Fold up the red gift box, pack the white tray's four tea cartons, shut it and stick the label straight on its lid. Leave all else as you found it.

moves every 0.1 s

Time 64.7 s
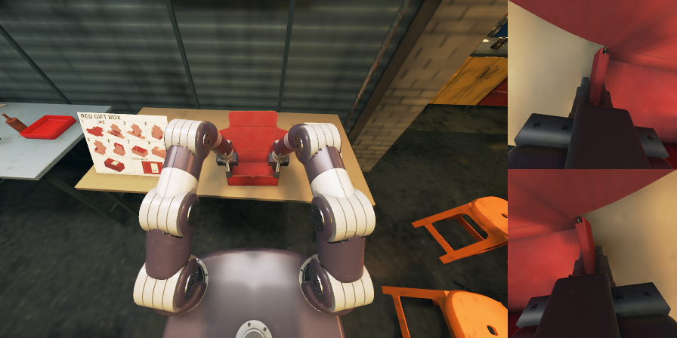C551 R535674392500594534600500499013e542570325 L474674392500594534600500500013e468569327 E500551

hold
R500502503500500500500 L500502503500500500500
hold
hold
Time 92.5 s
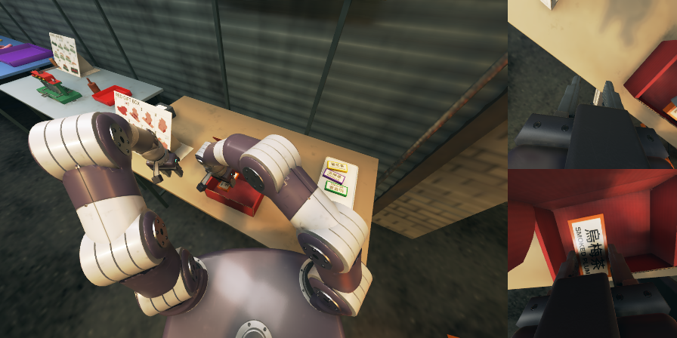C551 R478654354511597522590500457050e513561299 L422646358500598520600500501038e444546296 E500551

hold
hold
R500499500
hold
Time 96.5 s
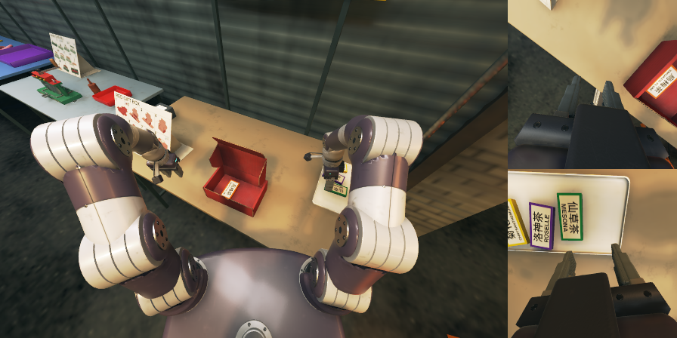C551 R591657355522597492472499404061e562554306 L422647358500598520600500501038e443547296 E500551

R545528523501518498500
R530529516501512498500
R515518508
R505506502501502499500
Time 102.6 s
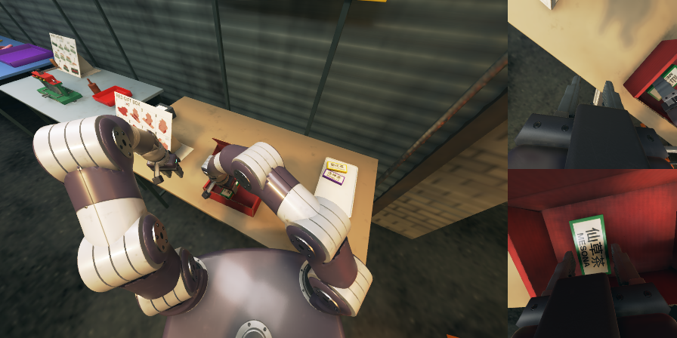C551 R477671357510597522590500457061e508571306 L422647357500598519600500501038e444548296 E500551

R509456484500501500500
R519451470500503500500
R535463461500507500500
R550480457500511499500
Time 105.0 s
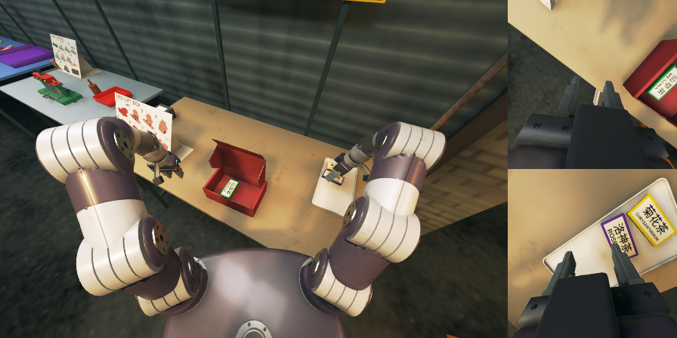C551 R597661367483597518577501564061e580561309 L422648358500598520600500501038e443549296 E500551

R550517521501477499500
R535522514501484499500
R518515507501492499500
hold
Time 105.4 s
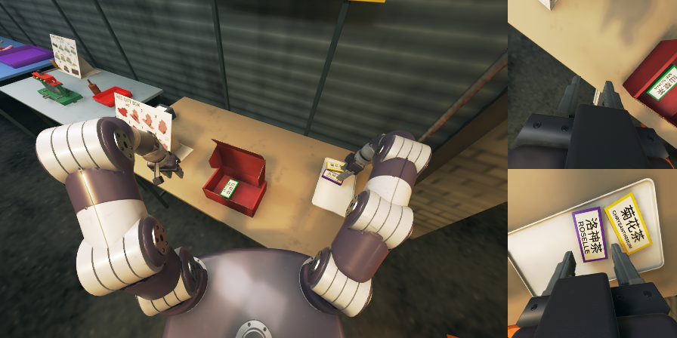C551 R613668373479597513558501582061e590576317 L422648357500598520600500501038e443549295 E500551

hold
hold
hold
hold
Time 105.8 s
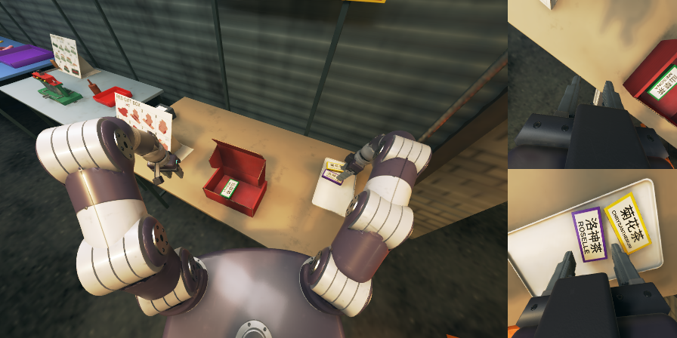C551 R613668373480597514558500582061e591576317 L422648357500598519600500501038e443549296 E500551

R495514503
R491527507
R492526507501499500500
R496517503
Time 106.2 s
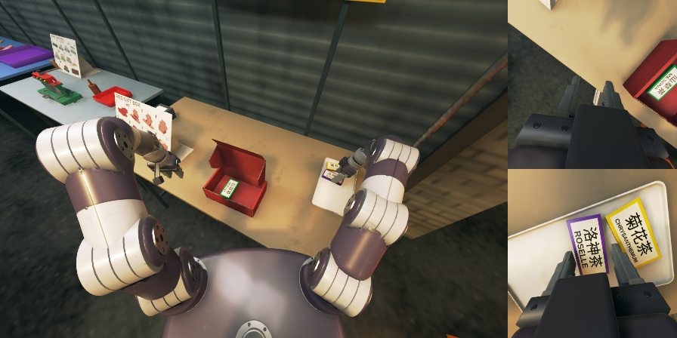C551 R610678375479597514557500582061e590581320 L422648357500598519600500501038e443549295 E500551

R497509500
R498503499500500499483
R499501499
hold
hold
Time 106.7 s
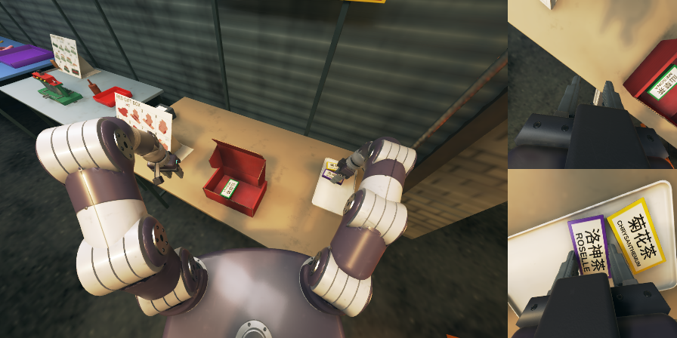C551 R610679376480597514557500582050e590583321 L422648357500598520600500501038e443549296 E500551

R500498499
R502487497
R502472495500502500500
R488459488500508500500
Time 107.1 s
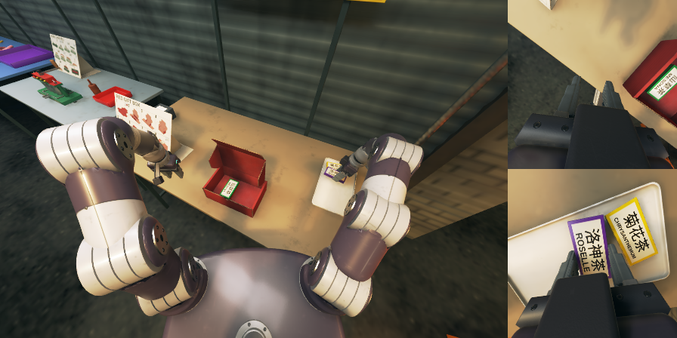C551 R610672374480597515560500580050e590579319 L422648357500598519600500501038e443549295 E500551

R470454481500516500500
R452466475499523501500
R440481471499528501500
R437486469499529501500
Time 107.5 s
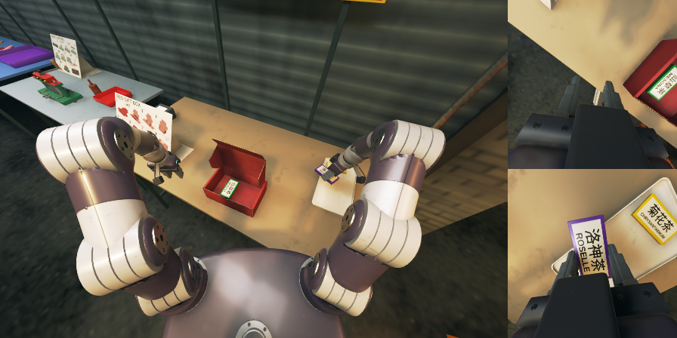C551 R589660364488597522584499554050e576558308 L422648357500598519600500501038e443549296 E500551

R440482468499527501500
R444474466499524501500
R448465466499522501500
R451460466499520502500
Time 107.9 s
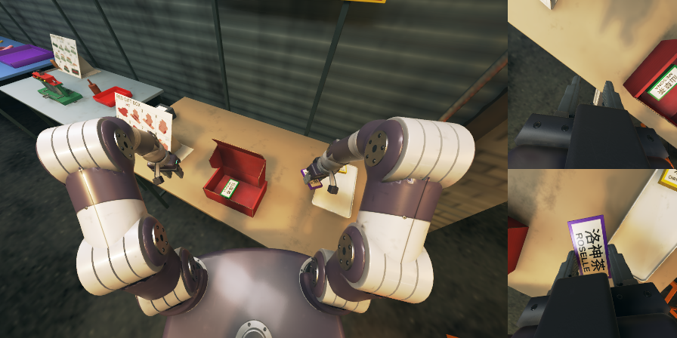C551 R565647351496597525598498520050e559544290 L422648358500598519600500501038e443549296 E500551

R452459466499519502500
R453459467499519501500e484480450 Le500501500
R453462467499520501500
R448478469499524502500
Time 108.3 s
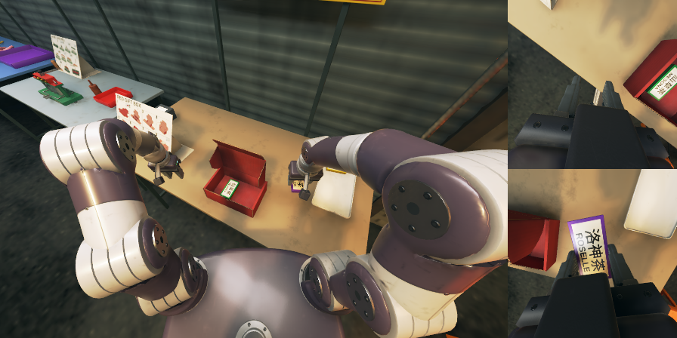C551 R544631338504596526599499489050e552536268 L422649358500598519600500501038e444550296 E500551

R445498472498527502500
R446522480498528501500
R449540488499527502500
R448546495500524502500
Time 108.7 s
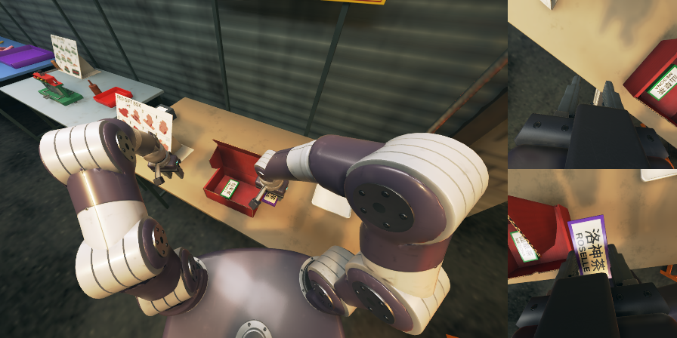C551 R521642331514597521587499450050e544538274 L422649358500598520600500501038e444550296 E500551

R447543502500517502500
R445532517500503502500
R448520533501490502500
R459513538501487501500
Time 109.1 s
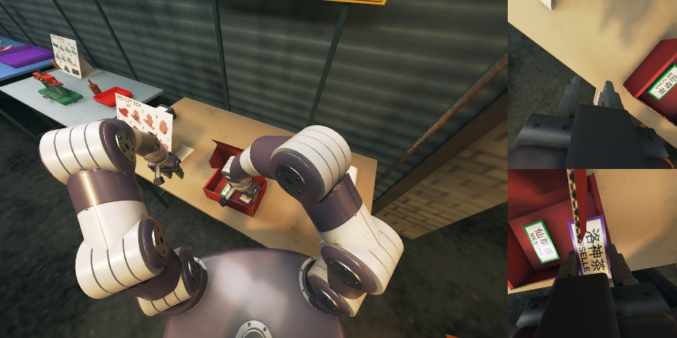C551 R499655340513597521586499450050e526549290 L422649358500598520600500501038e444550296 E500551

R471509534501489501500
R485504520501493501500
hold
hold
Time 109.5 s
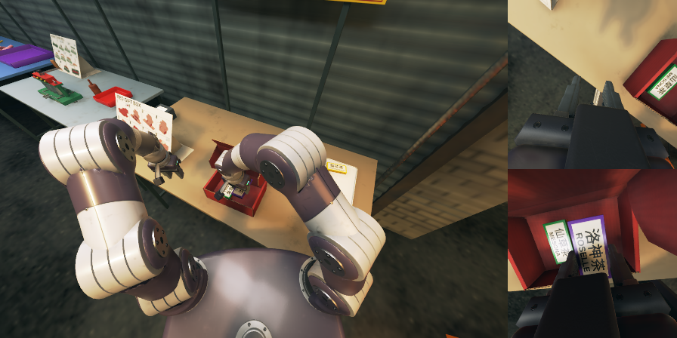C551 R493657347511597522590499457050e521554296 L422649357500598520600500501038e444550295 E500551

R501499499
hold
R501502501
R500518501
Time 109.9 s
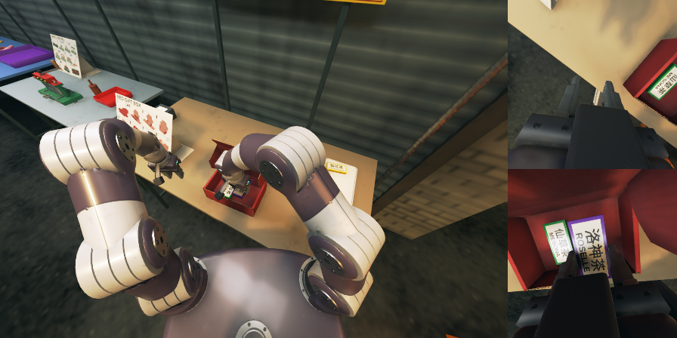C551 R493658348511597522590500457050e520554296 L422649358500598519600500501038e444550296 E500551

R500535502
R500544503500499501500
R500542503
R501531501
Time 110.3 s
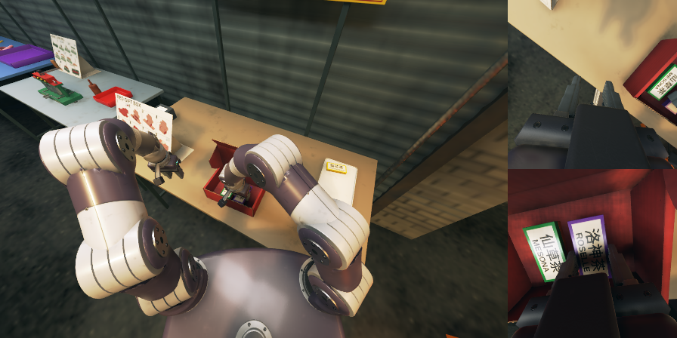C551 R493676349511597521591499458050e515564303 L422649358500598519600500501038e444550296 E500551

R501517500
R501509499
R501505499501500500511
hold
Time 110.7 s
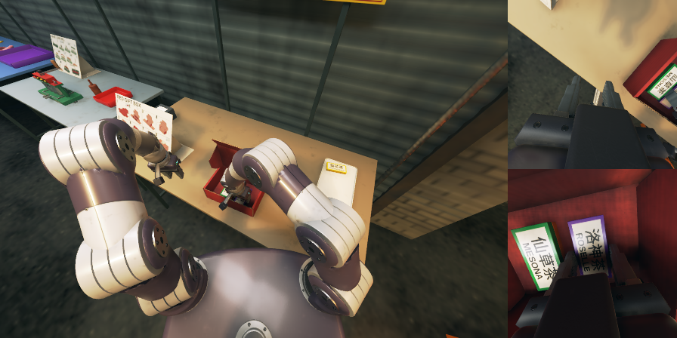C551 R493680349511597523591500458061e513568305 L422649358500598520600500501038e444550296 E500551

hold
hold
R501497499
R501484499
R501469497
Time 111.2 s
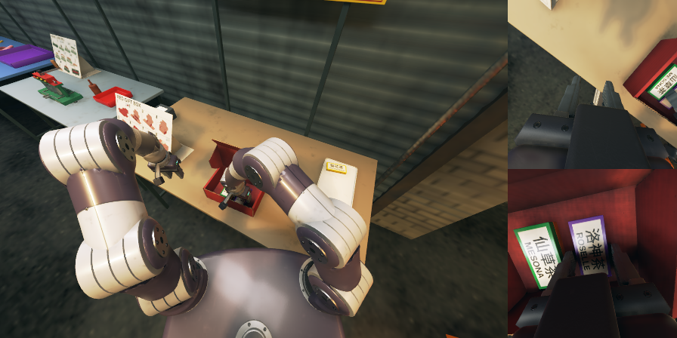C551 R493679349511597523591500458061e514566304 L422649358500598519600500501038e444550296 E500551

R503453488500501500500
R508444478499504500500
R524455464499511500500
R542472456499520499500
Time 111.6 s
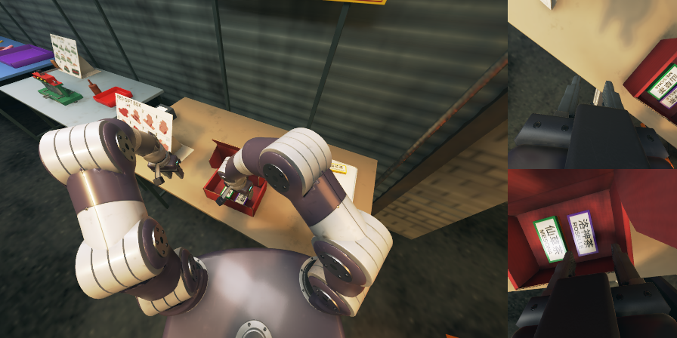C551 R497657341511597522587501451061e523551292 L422649358500598519600500501038e444550296 E500551

R556481460499527499500
R564483469499530499500
R567480479499531499500
R568477487499531499500e533482479 Le500501500
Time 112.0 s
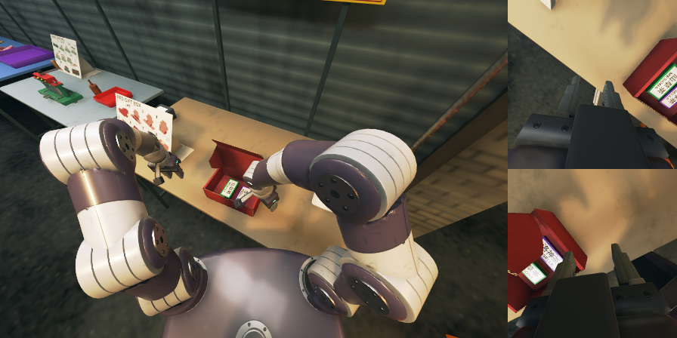C551 R523649327519597515560501420061e539542280 L422649358500598519600500501038e444550296 E500551

R569480493499528499500
R571487498499524498500
R572494502500521498500
R572497505500519498500
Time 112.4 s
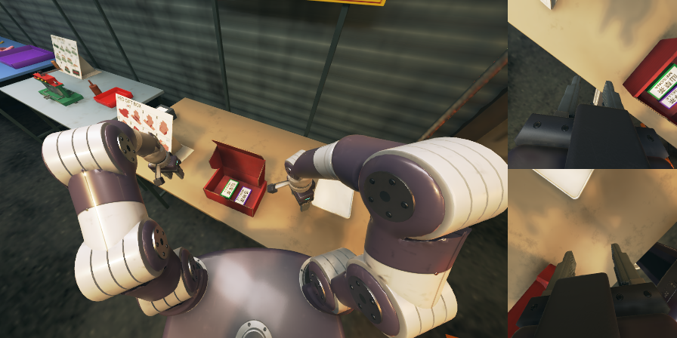C551 R553644326522597507527501404061e550539274 L422650358500598520600500501038e444551296 E500551

R571499505500518498500
R572499506500518498500
R573499506500517498500
R572501505500517497500
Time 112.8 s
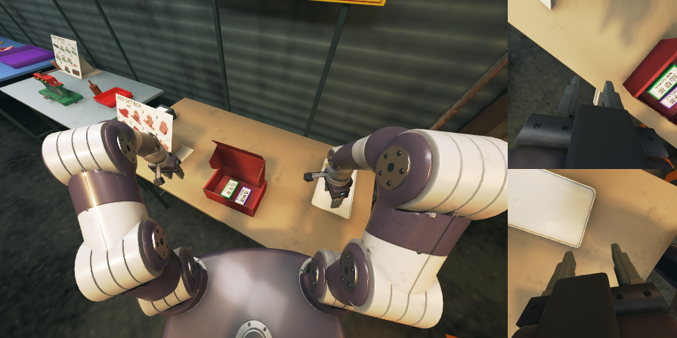C551 R583644328522597500501500400061e557540280 L422650358500598520600500501038e444550296 E500551

R572505501500517497500
R571510496500516498500
R569516491500515498500
R567520488500515497500
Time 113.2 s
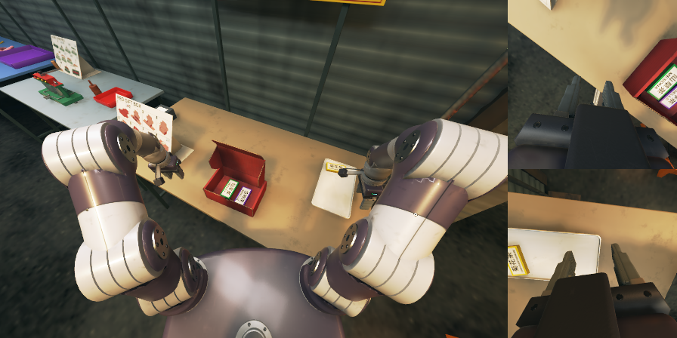C551 R614649327522597494476499403061e571545289 L422650358500598520600500501038e443550296 E500551

R567522486500514498500
R566522485500514498500
R567521486500515498500
R568520488500515498500
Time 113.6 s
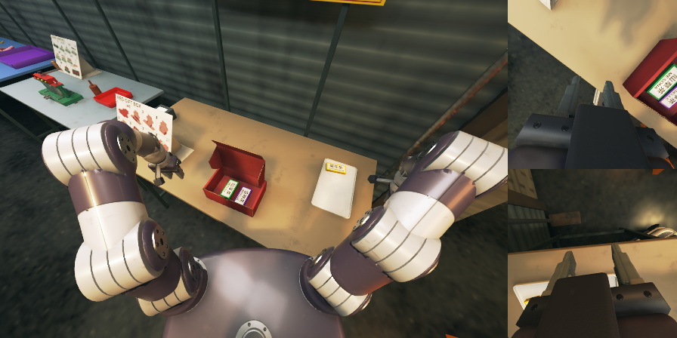C551 R642658321520597488455499410061e590556294 L422649358500598520600500501038e443551296 E500551

R568518492500515498500
R568516496501516498500
R555518498501514498500
R539520499500510498500
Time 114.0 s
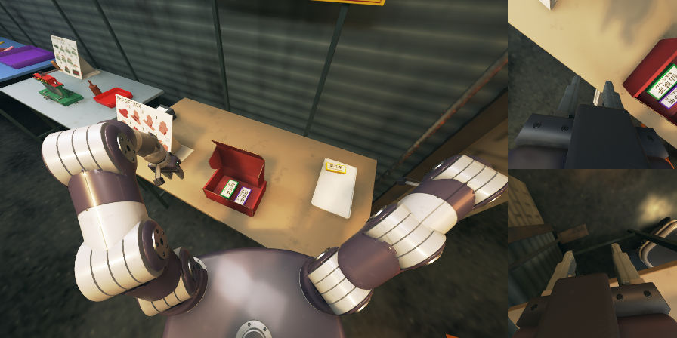C551 R669666319517597484436499423061e608574297 L422649358500598520600500501038e443550296 E500551

R520513500500505498500
hold
R500499499
hold
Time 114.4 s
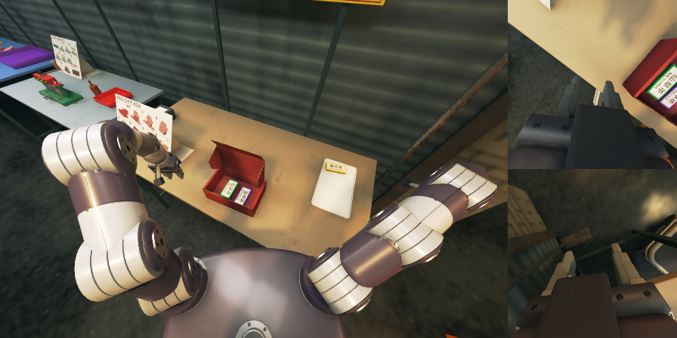C551 R674670319518597483433499426061e612579298 L422649358500598520600500501038e443550296 E500551

B500500501
B502501508
R500499499 B504504522
B506507538
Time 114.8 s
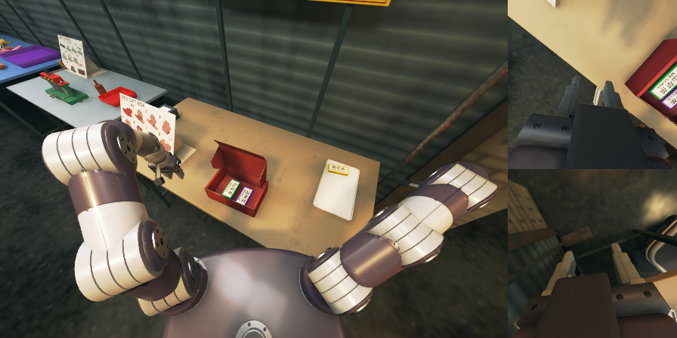C551 R674670319518597484433500426061e611580299 L421649358499598520600500501038e442551296 E500551

B508509551
B510511561
B512512566
B512513570
